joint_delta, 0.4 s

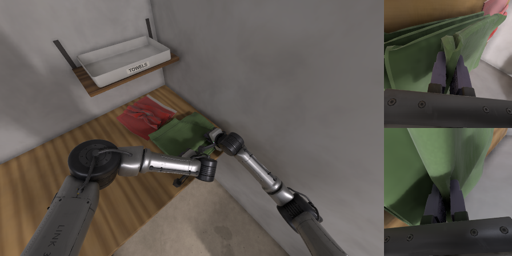R joints 27 28 -32 103 27 -61 -82, 607 -172 76, 72 30 -63, 53 35 77, 11. L joints 85 -2 -117 93 46 -100 46, 515 -24 77, 64 42 -64, 54 35 77, 10. Torso joints 284. Base. Camera 233 -14 665, 59 -11 -80, -19 -98 0

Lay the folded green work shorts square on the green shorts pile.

R473515506521499504502496 L483485496500497488517497 B500500500
